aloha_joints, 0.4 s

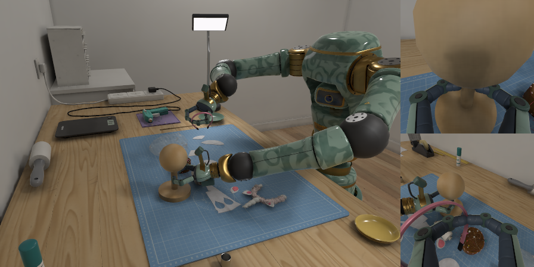R joints 87 35 -84 107 27 -49 139, 536 3 900, 79 44 -42, 56 -80 21, 0, tips 0 -4 84, 0 4 84. L joints 85 36 -106 79 -38 -25 -143, 612 87 802, 88 -42 -21, -43 -90 0, 11, tips 0 12 84, 0 -10 85. Torso joints 251. Camera 750 656 1160, -32 -86 -39, -94 35 0
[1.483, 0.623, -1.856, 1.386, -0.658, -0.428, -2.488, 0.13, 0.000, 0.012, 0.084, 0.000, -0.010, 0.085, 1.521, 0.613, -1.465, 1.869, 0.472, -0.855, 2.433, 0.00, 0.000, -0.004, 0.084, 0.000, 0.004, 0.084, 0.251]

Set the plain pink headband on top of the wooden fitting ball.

[1.477, 0.621, -1.852, 1.380, -0.665, -0.426, -2.484, 0.00, 0.000, -0.002, 0.074, 0.000, 0.011, 0.067, 1.611, 0.680, -1.515, 2.048, 0.752, -1.142, 2.423, 0.00, 0.000, 0.008, 0.073, 0.000, -0.015, 0.065, 0.252]
